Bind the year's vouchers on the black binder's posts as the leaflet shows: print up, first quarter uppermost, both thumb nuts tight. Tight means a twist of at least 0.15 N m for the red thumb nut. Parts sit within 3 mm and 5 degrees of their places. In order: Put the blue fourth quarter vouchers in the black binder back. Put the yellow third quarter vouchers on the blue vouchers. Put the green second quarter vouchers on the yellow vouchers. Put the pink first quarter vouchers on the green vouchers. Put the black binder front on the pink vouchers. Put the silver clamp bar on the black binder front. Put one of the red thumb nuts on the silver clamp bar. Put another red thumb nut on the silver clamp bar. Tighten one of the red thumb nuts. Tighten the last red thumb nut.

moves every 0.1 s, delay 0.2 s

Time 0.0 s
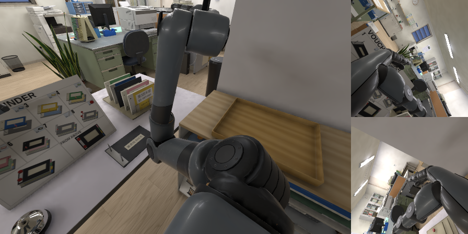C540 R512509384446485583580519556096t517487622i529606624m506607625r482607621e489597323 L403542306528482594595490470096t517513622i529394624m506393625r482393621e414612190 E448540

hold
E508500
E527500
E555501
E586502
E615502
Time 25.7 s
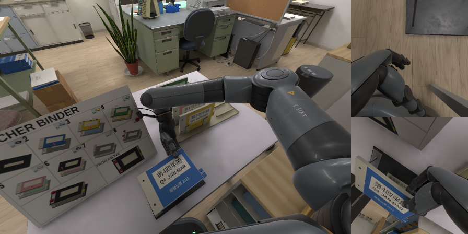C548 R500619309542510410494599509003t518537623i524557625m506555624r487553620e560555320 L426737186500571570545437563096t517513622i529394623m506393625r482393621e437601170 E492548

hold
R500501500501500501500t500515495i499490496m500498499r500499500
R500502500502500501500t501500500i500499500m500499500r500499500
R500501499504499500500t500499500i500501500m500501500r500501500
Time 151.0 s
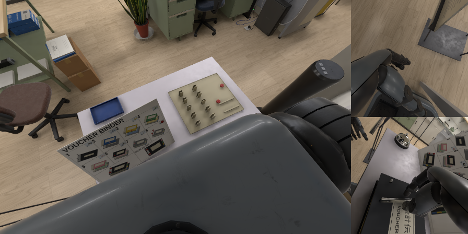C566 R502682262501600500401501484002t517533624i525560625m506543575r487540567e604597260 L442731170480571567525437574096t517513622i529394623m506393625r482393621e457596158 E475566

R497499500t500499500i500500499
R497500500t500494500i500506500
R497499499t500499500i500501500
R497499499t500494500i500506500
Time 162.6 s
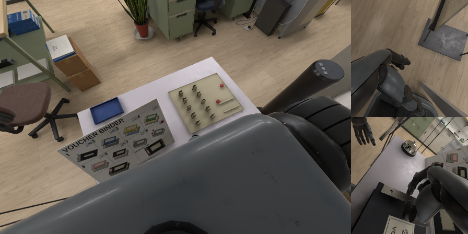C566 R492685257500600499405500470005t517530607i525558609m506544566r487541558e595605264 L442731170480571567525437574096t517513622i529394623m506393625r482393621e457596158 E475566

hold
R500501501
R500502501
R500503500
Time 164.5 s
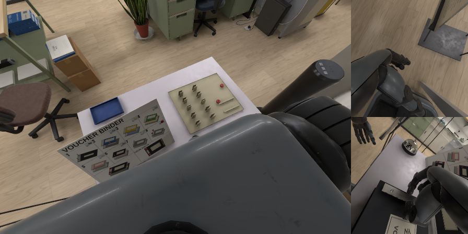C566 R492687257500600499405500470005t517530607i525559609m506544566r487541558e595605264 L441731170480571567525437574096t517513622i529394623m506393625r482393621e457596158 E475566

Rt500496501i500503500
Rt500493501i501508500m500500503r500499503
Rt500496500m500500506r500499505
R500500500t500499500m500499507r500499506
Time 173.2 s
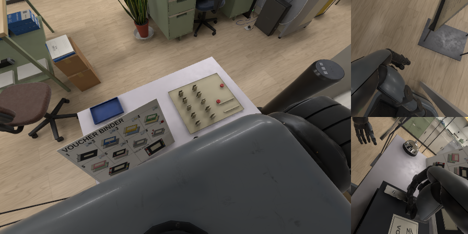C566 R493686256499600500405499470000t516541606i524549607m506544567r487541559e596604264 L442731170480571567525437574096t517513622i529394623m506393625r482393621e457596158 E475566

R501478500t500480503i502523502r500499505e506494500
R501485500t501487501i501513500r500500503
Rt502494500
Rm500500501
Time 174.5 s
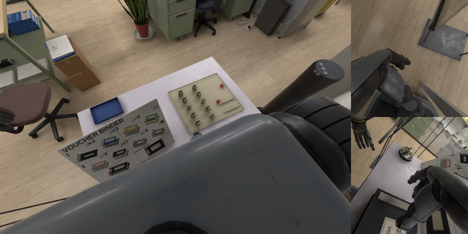C566 R493676256499600500405499470078t517495623i529603624m506577622r487540566e599602263 L442731170480571567525437574096t517513622i529394623m506393625r482393621e457596158 E475566

hold
R501498504499500499500t500502501i500498501m500496500
R511491523496502497500t500508502i499492501m500488500
R521484544493503495500t500512502i499489501m500488500
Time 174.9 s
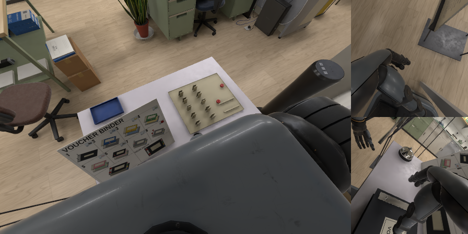C566 R493676256500600500405500470096t517487622i529606624m506607625r487540566e599602263 L442731170480571567525437574096t517513622i529394623m506393625r482393621e457596158 E475566

R528482553492502495500t500513501i499488500m500488500
R531484553492500496500i499489500m500488500
R533486552493498496500i499489500m500488500
R535488552494497497500i499488500m500488500
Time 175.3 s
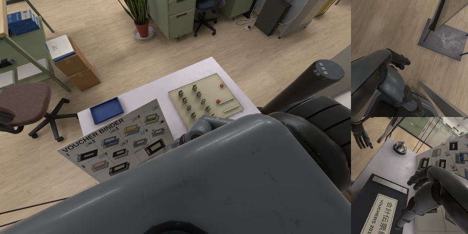C566 R503669274506599490404503473077t517499624i528593625m506592625r487540566e604596272 L442731170480571567525437574096t517513622i529394623m506393625r482393621e457596158 E475566

R537491551496495498500t500502498i499489500m500488500
R539494551497494499500t500508499i499490500m500495500
R540496551497493499500t500510500i500495500m500495500
R541498550498493500500t500511500i500497500m500498500
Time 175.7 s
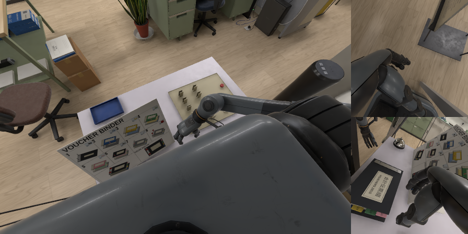C566 R519663297509598483406503467057t517504624i526579625m506577625r487540566e609585283 L442731170480571568525437574096t517513622i529394623m506393625r482393621e457596158 E475566

R541501549500493501500t500501500m500499500
R541503549501492501500t500507499i500495499m500495499r500500499
R540505548501492501500t500501500i500499500m500499500r500500501
R540508549502493502500t500505500m500501500
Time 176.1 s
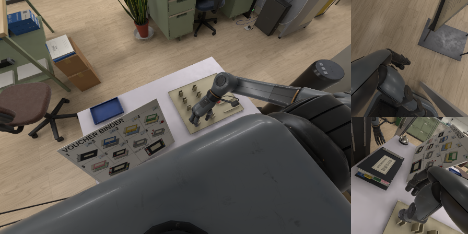C566 R536662319510598481410501457044t517514624i526575625m506574625r487540566e610580288 L442731170480571567525437574096t517513622i529394623m506393625r482393621e457596158 E475566

R539512549503494502500t500506500i500499500m500499500r500500501
R537515549505495502500t501515498i500494499m500494498r500500497
R534519549506497503500t500501500i500501500m500501500r500500499
R531523549507499503500
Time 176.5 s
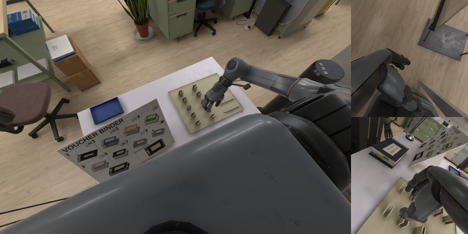C566 R553666340507599485414498448037t517520624i526572625m506573624r487540567e606581295 L442731170480571567525437574096t517513622i529394623m506393625r482393621e457596158 E475566

R526527550509503502500r500500502
R521528547510505502500r500500501
R512519528t500499500
R504507509503501499500
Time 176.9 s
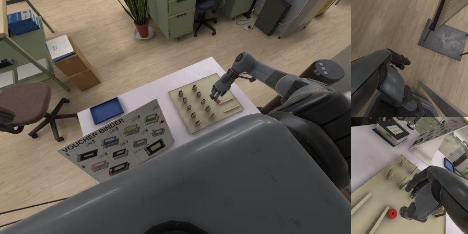C566 R566676362500600496414498450038t517520624i526574625m506574624r487540566e595587304 L442731170480571567525437574096t517513622i529394623m506393625r482393621e457596158 E475566

hold
hold
hold
hold
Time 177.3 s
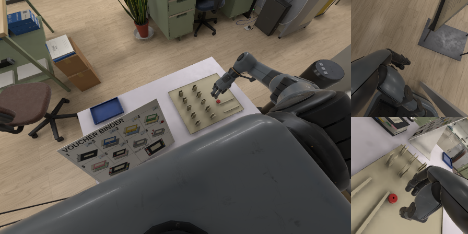C566 R568679367500600500413500451038t517519623i526574625m506574624r487540567e589590308 L442731170480571567525437574096t517513622i529394623m506393625r482393621e457596158 E475566

R499501500
hold
hold
R500500500
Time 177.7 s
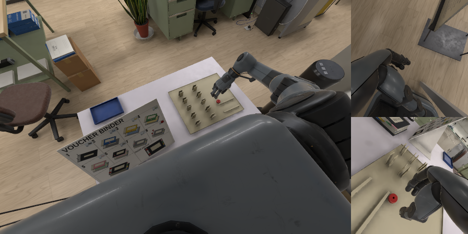C566 R568679367500600500413500451038t517519623i526574625m506574624r487540567e589590308 L442731170480571567525437574096t517513622i529394623m506393625r482393621e457596158 E475566

hold
hold
R502509493t500502500i500499500m500499500
R504517487t500508499i500496499m500497499r500500499
R505519488t500503500i500499500m500499500r500500499
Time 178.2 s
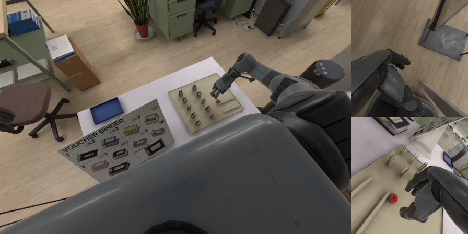C566 R568679367500600500413500451038t517519623i526574625m506574624r487540567e589590308 L442731170480571567525437574096t517513622i529394623m506393625r482393621e457596158 E475566

R503517493t500508499i500496500m500496500r500500498
R501515497t500497501i500501501m500500501r500500501
R500513499
R500507500m500501500
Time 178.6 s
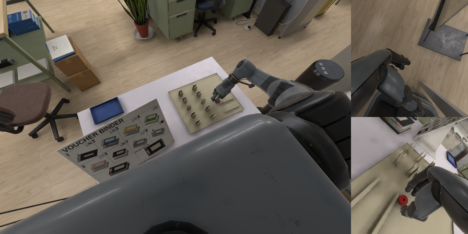C566 R569687363500600500413500451031t517524623i526572624m506572624r487540566e587593307 L441731170480571567525437574096t517513622i529394623m506393625r482393621e457596158 E475566

Rt500498500
Ri500501500
hold
R501501500t500501500i500500499m500499500
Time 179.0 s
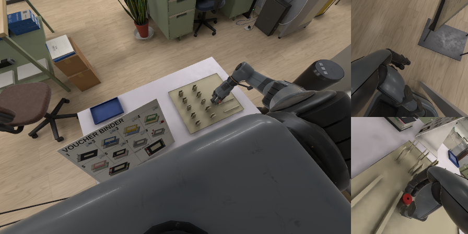C566 R569690362500600500413500451033t517522624i526571625m506572625r487540567e585594308 L442731170480571567525437574096t517513622i529394623m506393625r482393621e457596158 E475566

R502501499
R502501498i500499500
hold
hold
hold
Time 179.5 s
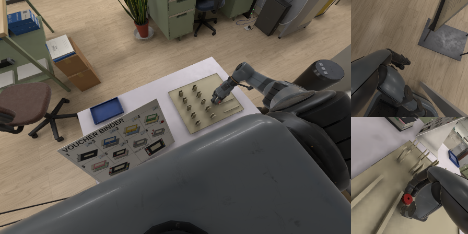C566 R570690362500600500413500451032t516522624i526571624m506571624r487540567e585594307 L442731170480571567525437574096t517513622i529394623m506393625r482393621e457596158 E475566

Rt501505500i500495500m500495500
Ri499490500m500490500
Rt500506500i500495500m500495500
Rt500505500i499493500m500495500
Rt500504500i499495499m500497500
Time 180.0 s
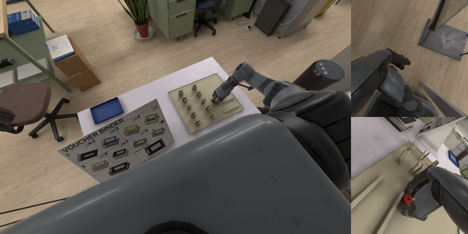C566 R570690362500600500413500451026t517525624i526569625m506567625r487540567e585594307 L442731170480571567525437574096t517513622i529394623m506393625r482393621e457596158 E475566

R501501500500500500500t500501500i500498500m500499500
Rt501510497i499493498m500495498r500500498
Rt502520493i499489497m500491496r500500497
Rt502523492i499487496m500490495
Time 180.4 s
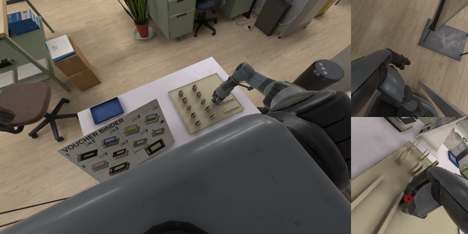C566 R570690362500600500413500451019t517529624i525565625m506563625r487540567e585594307 L442731170480571567525437574096t517513622i529394623m506393625r482393621e457596158 E475566

Rt502520493i499486496m500489496r500500497
Rr500500497
R501501501t502518494i499487496m500490496
Rr500500497
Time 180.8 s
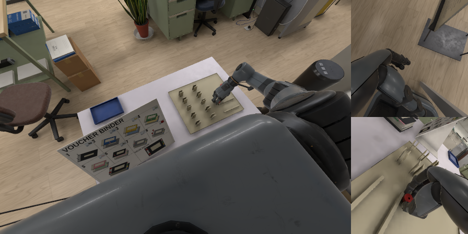C566 R570690362500600500413500451015t517532623i525565625m506562624r487540564e585594307 L442731170480571567525437574096t517513622i529394623m506393625r482393621e457596158 E475566

Rt501516495i499489496m500491496r500500497
R501494500t501515496i499490497m500492497
R500482498t501514496m500493497r500501497
R496471489
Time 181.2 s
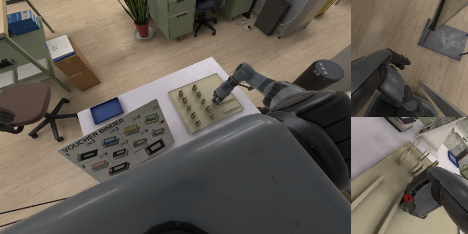C566 R570690362500600500413500451015t517531623i525564625m506562624r487540560e585594307 L442731170480571567525437574096t517513622i529394623m506393625r482393621e457596158 E475566

R489465474500499500500i499492498e540483470
R482463462500498501500t501514496r500501499
R478465456m500494498
R475469452499498501500t501513496r500501499
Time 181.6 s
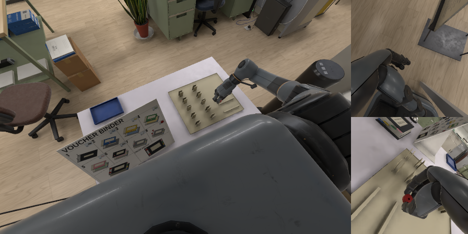C566 R568679356501600500413501451015t517531623i525564625m506561624r487541557e598588298 L441731170480571567525437574096t517513622i529394623m506393625r482393621e457596158 E475566

R472473450
R469477450499498501500t502512497
R466481449499497501500i499493498e513484481
R464485449
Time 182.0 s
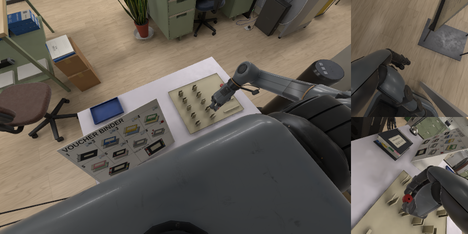C566 R557665336501600501414501448016t516531623i525564625m506562625r486542556e612577286 L442731170480571567525437574096t517513622i529394623m506393625r482393621e457596158 E475566

R462489450499498501500t501512497m500495498
R460493451499497501500
R459497453t501511497
R457501455499498501500
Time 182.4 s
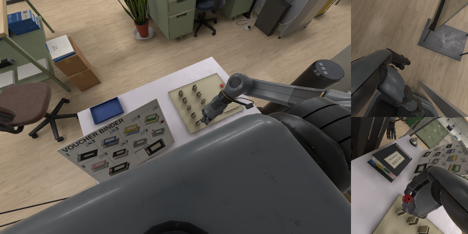C566 R542659314501600500417501445016t517530624i525564625m506561625r486542556e616571280 L442731170480571567525437574096t517513622i529394623m506393625r482393621e457596158 E475566

R456504456500497502500e489527499
R455508458e484535498
R454512460499498501500e478540499
R454515462499498501500
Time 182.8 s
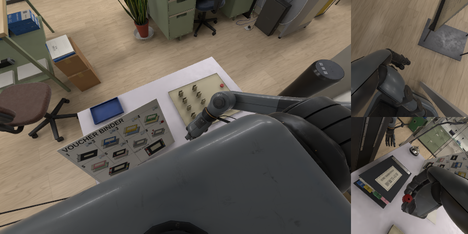C566 R523660293501600500419501442016t517530624i525564625m506561625r486542556e614578280 L442731170480571567525437574096t517513622i529394623m506393625r482393621e457596158 E475566

R455519464500498500500
R455524465500498500500
R455529467500498501500
R465526475
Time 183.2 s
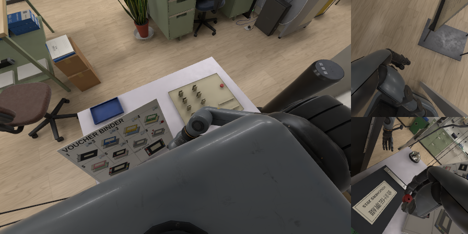C566 R503667276501600500421501439016t517530624i525564625m506561625r486542556e602596279 L442731170480571567525437574096t517513622i529394623m506393625r482393621e457596158 E475566

R483513488
R497503497
hold
hold
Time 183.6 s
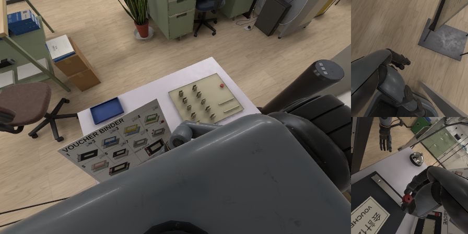C566 R489677265501600500422501438016t517530624i525564625m506561625r486542556e589608276 L442731170480571567525437574096t517513622i529394623m506393625r482393621e457596158 E475566

hold
R500502500
R501505500
R501506500
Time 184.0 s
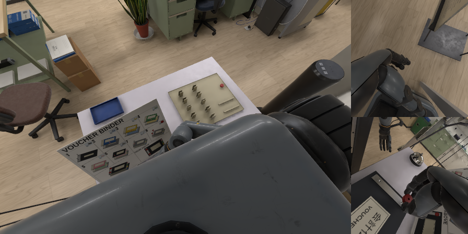C566 R489677265500600500422500438016t517530624i525564625m506561625r486542556e589608275 L442731170480571567525437574096t517513622i529394623m506393625r482393621e457596158 E475566

R500505500
R500502500
hold
hold
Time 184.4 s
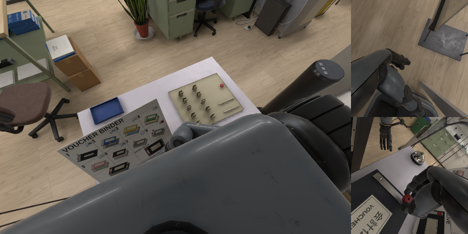C566 R489679265500600500422500438016t517530624i525564625m506561625r486542556e589608275 L441731170480571567525437574096t517513622i529394623m506393625r482393621e457596158 E475566

hold
hold
hold
R500499500
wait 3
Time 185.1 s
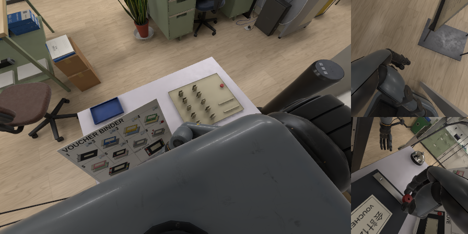C566 R489679265500600500422500438016t517530624i525564625m506561625r486542556e589608275 L442731170480571567525437574096t517513622i529394623m506393625r482393621e457596158 E475566

R500501500t500511497
R500503499
hold
R499502500
hold
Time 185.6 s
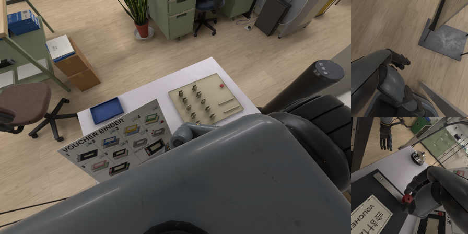C566 R489680265500600500422500438016t516530624i525564625m506561625r486542556e589608275 L442731170480571567525437574096t517513622i529394623m506393625r482393621e457596158 E475566

R499501500
R499502500
R499502500500502500500
R500501500500504500500
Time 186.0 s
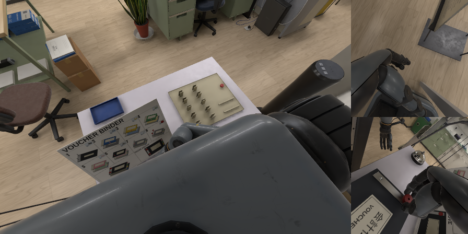C566 R489681265500600500422500438016t516530624i525564625m506561625r486542556e588609275 L442731170480571567525437574096t517513622i529394623m506393625r482393621e457596158 E475566

R500500500500504500500
hold
hold
R499502501500508500500
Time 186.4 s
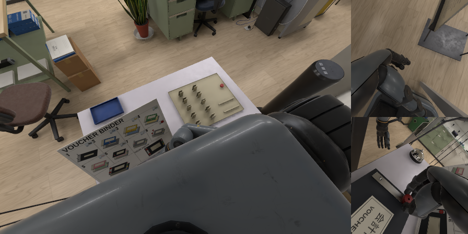C566 R489681265500600500419500442016t516530624i525564625m506561625r486542556e589609274 L442731170480571567525437574096t517513622i529394623m506393625r482393621e457596158 E475566

R499503501500515500500
R500502501500518501500
R500502501500518501500t502513496
R499502501500518500500
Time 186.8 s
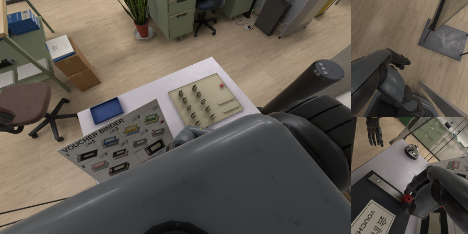C566 R489682265500600500411500454016t516530624i525563625m506561624r486542556e590608270 L441731170480571567525437574096t517513622i529394623m506393625r482393621e457596158 E475566

R499502502500518500500e503498475
R499501502500518500500t502514496m500494497
R499501502500517500500t502516496i499492498
R499501502500510500500t502517495m500493497
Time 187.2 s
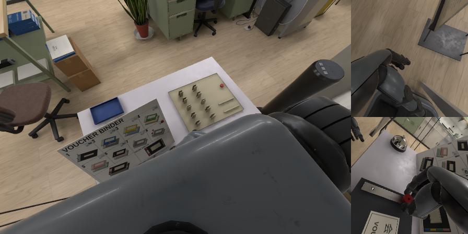C566 R489682265500600500402500480016t516530623i525564625m506561624r486542556e593607259 L441731170480571567525437574096t517513622i529394623m506393625r482393621e457596158 E475566

Ri499491497
hold
Rt502516495i499492497
R500501501
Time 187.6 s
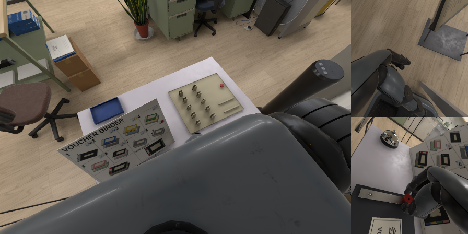C566 R488682265500600499400500492015t516530623i525563625m506561624r486542556e593606251 L441731170480571567525437574096t517513622i529394623m506393625r482393621e457596158 E475566

hold
Rt501510498i500495499m500496499
Rt500502500i500499500m500499500
Rt500499500i500501500m500501500
Rt500498500i500501500m500501500
Rt500498500i500502500m500502500
Rt500498500i500502500m500503500
Rt500493500i501508500m500509500r500499503
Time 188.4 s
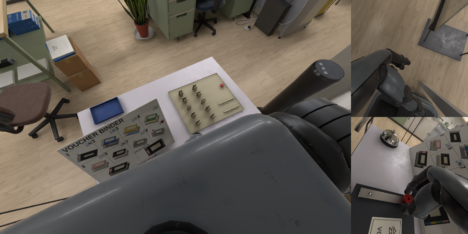C566 R489682265500600500400500492019t516528624i525565625m506562624r486542556e593606250 L442731170480571567525437574096t517513622i529394623m506393625r482393621e457596158 E475566

Rt500492500i501508500m500510500r500498506
Rr500498508
Rt501497500m500504500
Rm500502500r500500505
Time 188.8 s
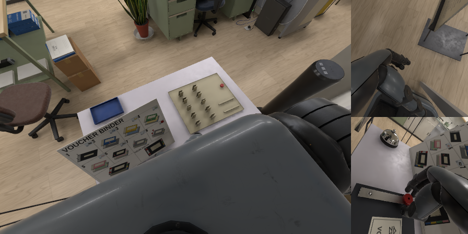C566 R488682265500600500400500492034t516521624i526573625m506571624r487541560e593606251 L442731170480571567525437574096t517513622i529394623m506393625r482393621e457596158 E475566

hold
hold
R500499500
hold
R500498500
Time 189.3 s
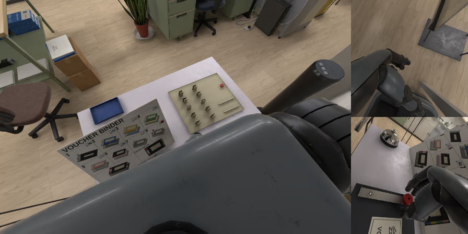C566 R488682265500600500400500492038t517519624i526574625m506574624r487540566e593606250 L442731170480571567525437574096t517513622i529394623m506393625r482393621e457596158 E475566

R500495500
R500488500
R505482507500502500500e508494500
R517476522500506500500e517487504
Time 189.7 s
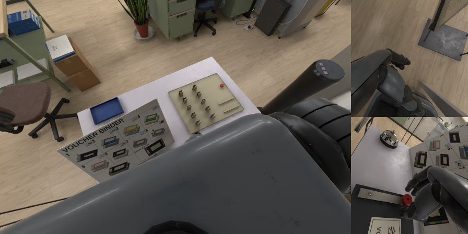C566 R488681265500600500400500492038t517519624i526574625m506574624r487541566e593606250 L442731170480571567525437574096t517513622i529394623m506393625r482393621e457596158 E475566

R528475537500509500500e523481507
R534478545500510500500e524478510
R536484548500511500500e523477512
R536487550500512500500e521477512
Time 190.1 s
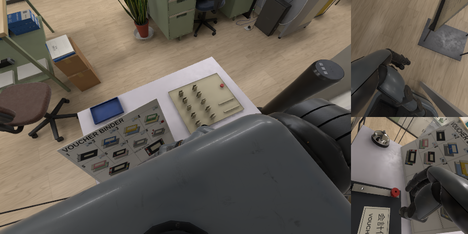C566 R495671275500600500400500500038t517519624i526574625m506574624r487541566e600600252 L442731170480571568525437574096t517513622i529394623m506393625r482393621e457596158 E475566

R536490550500512499500e518479511
R537493550500512499500e515480510
R538495551500512500500
R538496551500512500500
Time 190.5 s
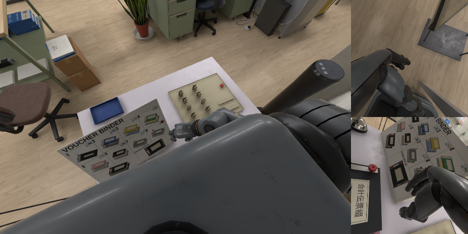C566 R511664296500600500401500517038t517519624i526574625m506574624r487541566e609590257 L442731170480571568525437574096t517513622i529394623m506393625r482393621e457596158 E475566

R537498551500512499500
R537499551500512499500
R537501552501512500500
R537503551501512500500
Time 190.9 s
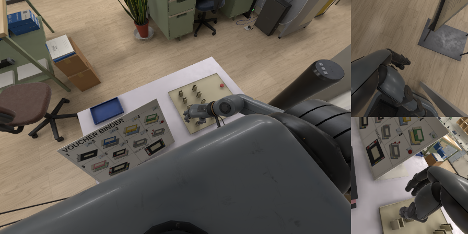C566 R527662319500600499406500535038t517519624i526574625m506574624r487541566e613584260 L441731170480571567525437574096t517513622i529394623m506393625r482393621e457596158 E475566

R538504551501512499500
R537505551500512499500
R537507551500512499500
R537509551501512499500
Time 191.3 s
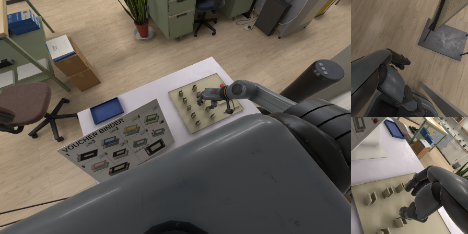C566 R544663341500600500414500551038t517519624i526574625m506574624r487541566e612585265 L442731170480571567525437574096t517513622i529394623m506393625r482393621e457596158 E475566

R537510551501512499500
R536512550501512500500
R536514550501512500500
R536517549500512499500
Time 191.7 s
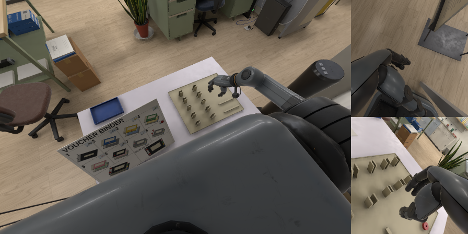C566 R560666364500600499425500566038t517519624i526574625m506574624r487541566e608590274 L442731170480571567525437574096t517513622i529394623m506393625r482393621e457596158 E475566

R535520549500512498500
R534522548501511498500
R529521540501509499500
R515512521501505499500
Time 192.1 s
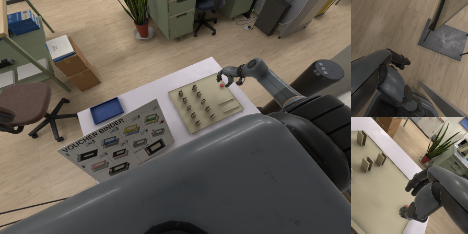C566 R576673386499600499438500579038t517519624i526574625m506574624r487541566e599595288 L442731170480571567525437574096t517513622i529394623m506393625r482393621e457596158 E475566

R503504506
hold
hold
hold
